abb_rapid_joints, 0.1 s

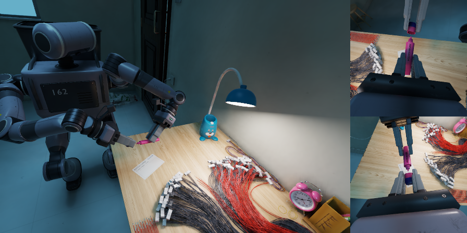R joints 75 -9 -54 60 -101 66 -54, 511 193 133, 7 79 -61, 92 18 35, 22. L joints 123 -15 125 97 95 99 -161, 498 283 120, 34 -68 -65, -93 -14 -34, 20. Torso joints 58. Camera 1026 92 588, -74 41 -53, 43 90 10
T_ROB_R: MoveAbsJ [75.2,-9.1,-53.6,60.1,-100.7,66.2,-53.8], vmax, fine, tool0;
T_ROB_R: g_MoveTo 21.8;
T_ROB_L: MoveAbsJ [123.3,-14.5,124.9,97.1,94.8,98.9,-160.6], vmax, fine, tool0;
T_ROB_L: g_MoveTo 19.5;
Set_torso [57.6];

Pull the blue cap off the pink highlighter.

T_ROB_R: MoveAbsJ [75.0,-7.4,-53.2,61.8,-100.1,67.1,-53.7], vmax, fine, tool0;
T_ROB_R: g_MoveTo 0.2;
T_ROB_L: MoveAbsJ [123.1,-14.1,124.7,96.7,94.7,99.0,-160.8], vmax, fine, tool0;
T_ROB_L: g_MoveTo 0.0;
